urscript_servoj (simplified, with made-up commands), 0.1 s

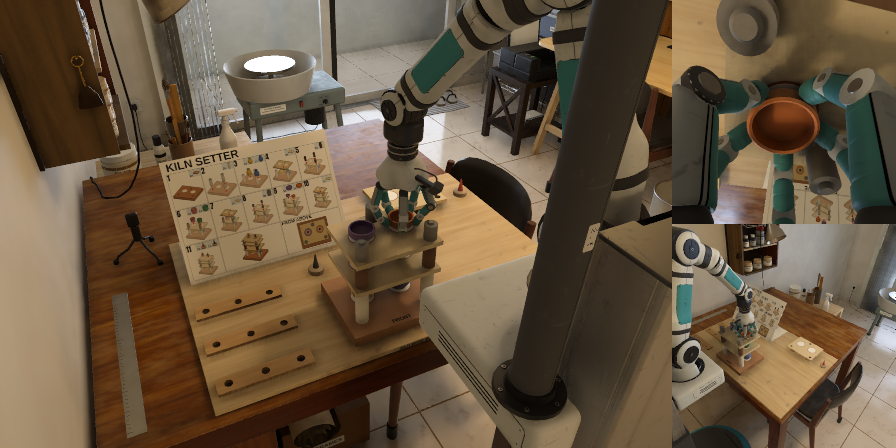R joints -14 10 128 0 42 -34, 448 95 224, 0 -1 -100, 66 75 -1, 46, tips 0 -32 145, 31 -10 146, 18 25 146, -19 25 145, -31 -10 146. Torso joints 740. Base. Camera -374 554 860, 77 -29 -57, -38 -93 -4
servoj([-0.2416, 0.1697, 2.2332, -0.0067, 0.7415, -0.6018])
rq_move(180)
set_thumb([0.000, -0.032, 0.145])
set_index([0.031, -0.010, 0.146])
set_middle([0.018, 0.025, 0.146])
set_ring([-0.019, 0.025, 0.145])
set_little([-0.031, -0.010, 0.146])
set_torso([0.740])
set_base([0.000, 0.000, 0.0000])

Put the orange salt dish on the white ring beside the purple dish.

servoj([-0.2429, 0.1681, 2.2341, -0.0069, 0.7415, -0.6005])
rq_move(177)
set_thumb([0.000, -0.033, 0.146])
set_index([0.032, -0.010, 0.146])
set_ring([-0.018, 0.025, 0.145])
set_little([-0.032, -0.010, 0.146])
set_base([0.000, 0.000, 0.0003])
